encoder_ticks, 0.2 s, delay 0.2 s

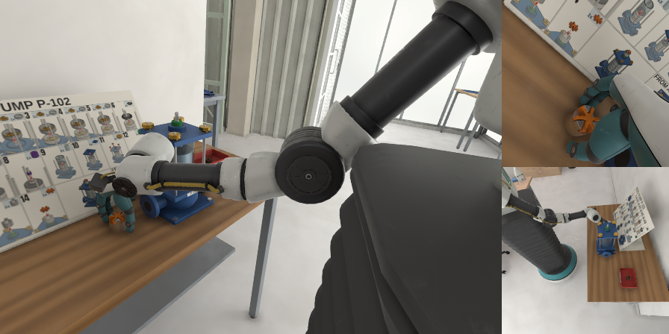R joints 28 -1 53 -15 -46 24, 592 -253 18, 0 0 -100, 96 -29 0, 57, tips 15 11 125, 24 83 125, 6 83 125, -10 41 66, -22 39 59. Torso joints 426. Base. Camera 211 210 435, 16 -90 -42, -97 -22 10
2364,2040,2650,1875,1529,2325,57,15,11,125,24,83,125,6,83,125,-10,41,66,-22,39,59,426,0,0,2048

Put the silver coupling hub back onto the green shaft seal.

2363,2041,2652,1879,1527,2320,23,15,29,125,24,65,126,6,66,126,-10,41,66,-21,39,59,426,0,0,2048
